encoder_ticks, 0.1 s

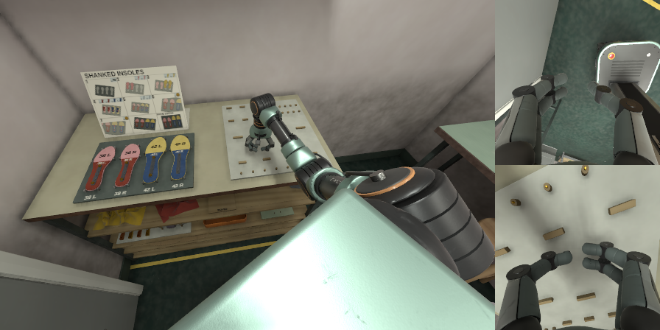R joints 29 26 75 23 -104 -53, 545 -426 886, 0 0 -100, 69 72 0, 13, tips 0 -16 130, 12 14 131, -12 14 130. L joints -38 9 128 0 -92 89, 207 290 774, -3 13 -99, -11 -99 -12, 30, tips 0 24 145, 12 -23 147, -12 -23 147. Torso joints 758. Base. Head -36 52. Camera 112 -46 1512, 50 -36 -79, -59 -81 0
2375,2340,2896,2313,860,1446,13,0,-16,130,12,14,131,-12,14,130,1615,2149,3503,2047,1005,3064,30,0,24,145,12,-23,147,-12,-23,147,758,0,0,2048,1638,2640

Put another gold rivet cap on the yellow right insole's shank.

2376,2338,2894,2309,859,1445,13,0,-15,130,12,14,131,-12,13,130,1616,2151,3502,2050,1006,3065,30,0,24,145,12,-23,146,-12,-23,146,758,-3,-3,2015,1638,2640
